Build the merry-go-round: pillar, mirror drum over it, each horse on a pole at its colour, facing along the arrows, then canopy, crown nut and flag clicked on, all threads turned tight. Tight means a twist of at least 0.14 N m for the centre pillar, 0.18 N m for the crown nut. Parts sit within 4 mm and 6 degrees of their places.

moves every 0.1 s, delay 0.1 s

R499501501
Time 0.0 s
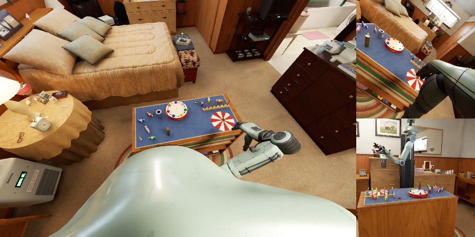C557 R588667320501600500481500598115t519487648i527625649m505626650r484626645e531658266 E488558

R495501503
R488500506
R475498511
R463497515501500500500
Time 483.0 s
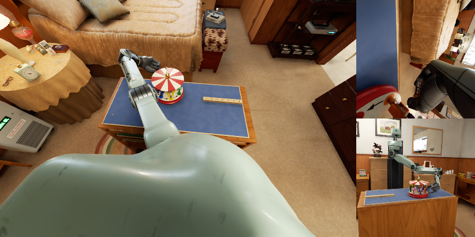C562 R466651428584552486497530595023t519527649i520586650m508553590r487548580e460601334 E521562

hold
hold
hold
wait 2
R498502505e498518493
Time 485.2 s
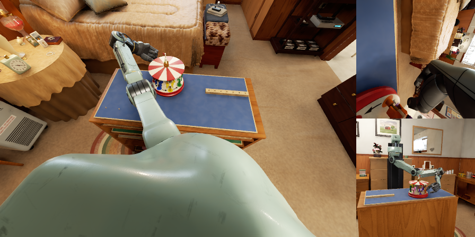C562 R466630428584552486497530595023t519527649i520586650m508553590r487548580e460599334 E521562

hold
R493497503500499500500
R485491503501497500500
R478485503502496500500
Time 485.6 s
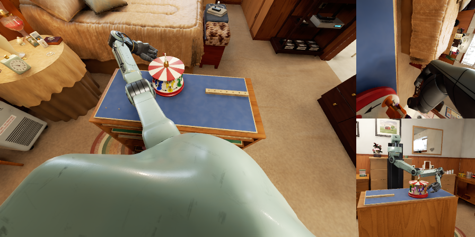C562 R464629428584552487496530595023t519527649i520586650m508553590r487548580e459599334 E521562

R476482503503497502500t501499500i500501500
R476476505504500509500t500495500i499504500
R478472507505504517500t500492500i499508500
R488473510504508523500t500490500i500510500
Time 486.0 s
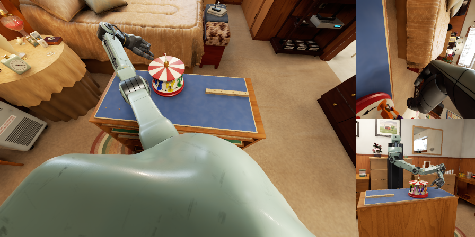C562 R453619429579560492492524597027t519524649i519588650m508553590r487548580e455594334 E521562

R498477511502510527500t500489500i500511500
R505478512501511529500t500489500i500511500
R508477513500510529500t500488500i500511500
R511476512499509528500t500489500i500510500
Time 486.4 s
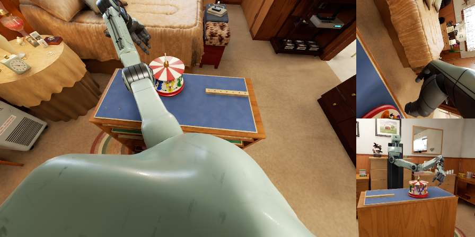C562 R451609432548587485498518598048t519511649i519602650m508553590r487548580e461585340 E521562

R514475511498507527500t500489500i500510500
R517474511497505525500t500489500i500510500
R519474510497504524500t500489500i500507500
R523475509497503524500t500490498i500510498
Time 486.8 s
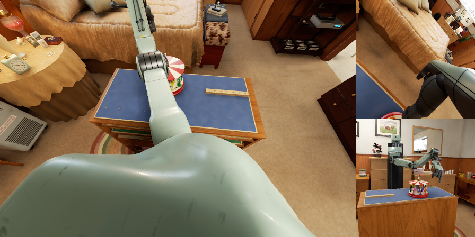C562 R456598436509598480500520598069t519496649i519617650m508553590r487548580e474577346 E521562

R526477507497502523500t500493498
R529479505496503523500t500496499
R532483503495503522500
R535488502494503522500
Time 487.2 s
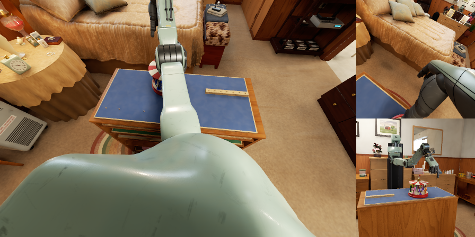C562 R465587437475594476496524597082t519487647i519624648m508553590r487548580e491572350 E521562

R537493500494504522500
R538498498493505521500
R538503497492505520500
R538509496491505519500
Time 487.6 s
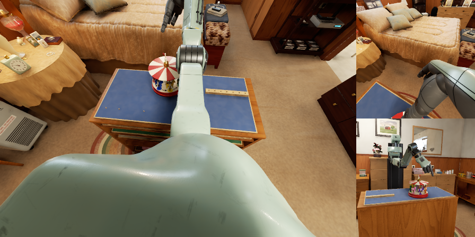C562 R480583434445578471494531595082t519487647i519625648m508553590r487548580e509573350 E521562

R539514494491505519500
R538519493491504518500
R537522492491504517500
R536525492491504517500
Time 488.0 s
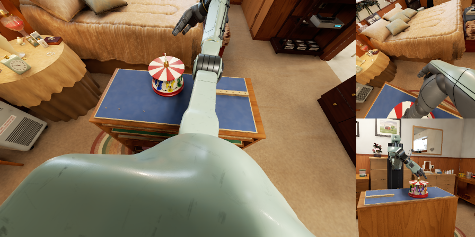C562 R495588430424556466490541591082t519487647i519625648m508553590r487548580e525580347 E521562

R535527491491504516500
R533529490492504515500
R532531490493503515500
R530532489493503516500
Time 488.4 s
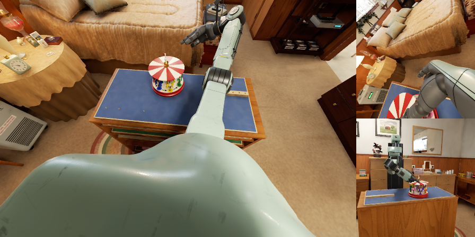C562 R509598424412532466485548586082t519487647i519625648m508553590r487548580e536590341 E521562

R528532488492503515500
R524533488492503515500
R518532489493502514500
R508531490492501513500
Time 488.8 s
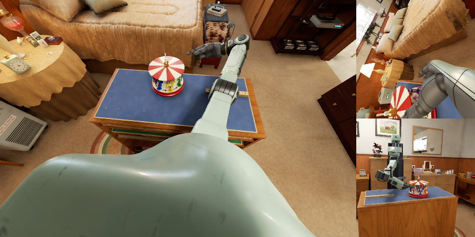C562 R519611417405507468477553581082t519487647i519625648m508553590r487548580e544599335 E521562

R499528492492499512500
R487523497492496509500
R477515502493495505500
R475508505496495502500
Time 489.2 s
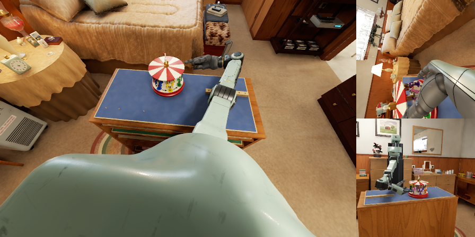C562 R516619412407488466465558574082t519487647i519625648m508553590r487548580e544605332 E521562

R477506506498495501500
R481503507499496501500
R484502508500497500500
R487503508500497500500
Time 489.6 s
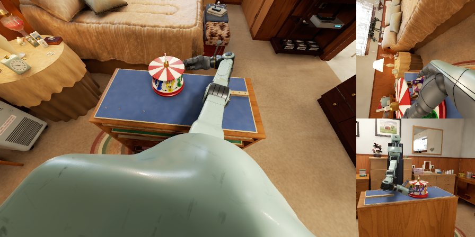C562 R505620412409485460460559570082t519487647i519625648m508553590r487548580e539605335 E521562

R490502508500498500500
R496503507
hold
hold
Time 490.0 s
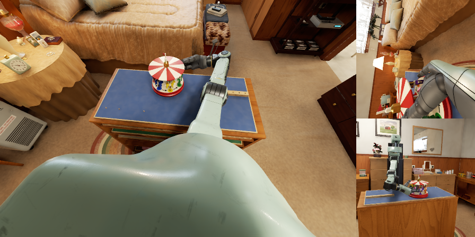C562 R501620412410485458458559569082t519487647i519625648m508553590r487548580e536604336 E521562

hold
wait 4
R501503504500499500500
R501503502
R501503501
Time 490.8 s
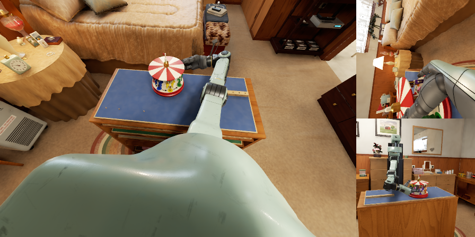C562 R501620411411485458458559569082t519487647i519625648m508553590r487548580e536605336 E521562

R501503501
R501503502
R501503502
R501503502
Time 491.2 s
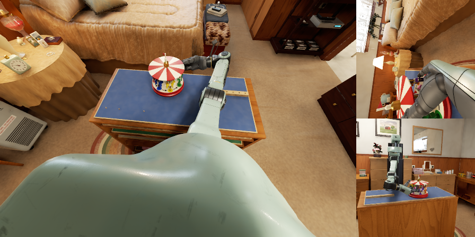C562 R500620410411486458458559569082t519487647i519625648m508553590r487548580e535609334 E521562

R501503502
hold
R502503503
R502502503
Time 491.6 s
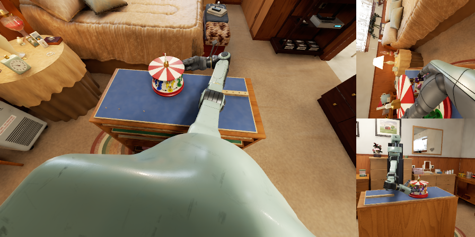C562 R500620409411485458458559569082t519487647i519625648m508553590r487548580e535612333 E521562

R501502503
hold
hold
R502503504
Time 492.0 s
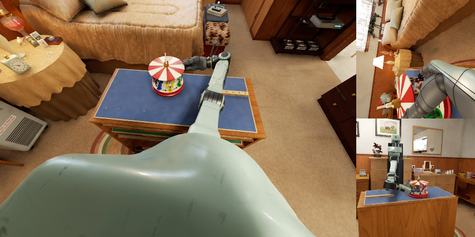C562 R500620408411485458458559569082t519487647i519625648m508553590r487548580e535613332 E521562

hold
hold
hold
hold
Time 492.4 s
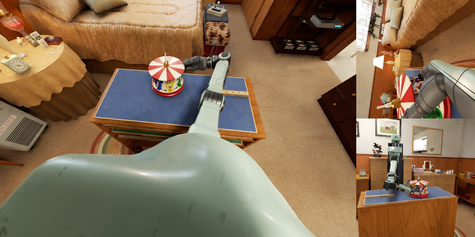C562 R500620408411485458458559569082t519487647i519625648m508553590r487548580e535613332 E521562

hold
hold
hold
hold
hold
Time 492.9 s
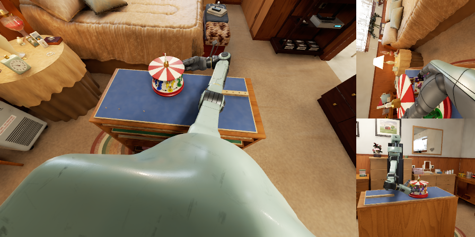C562 R500620408411485458458559569082t519487647i519625648m508553590r487548580e535613332 E521562

hold
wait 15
R501503504
R501503503
R501503502
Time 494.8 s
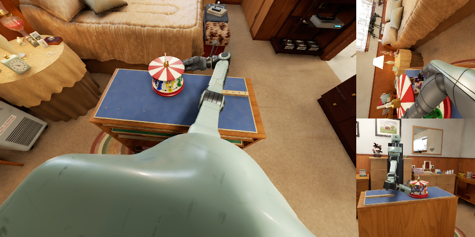C562 R500620408411485458458559569082t519487647i519625648m508553590r487548580e535613332 E521562

hold
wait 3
R501502504
hold
hold
